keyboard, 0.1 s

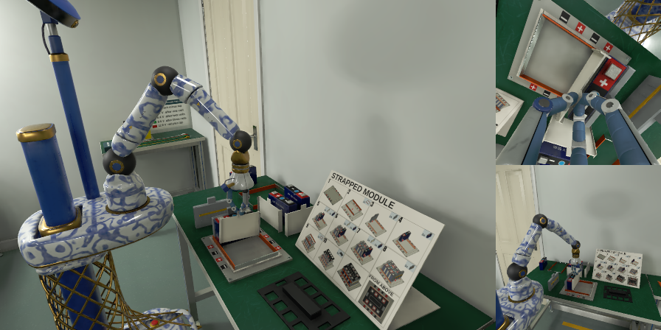R -56 528 997, -7 100 -5, -45 1 89, 0, tips 0 -8 146, 5 4 146, -5 4 146. Base. Camera 665, -2 34 94, 100 6 0

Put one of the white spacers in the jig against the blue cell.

> a3 f3 s1 l1 z37
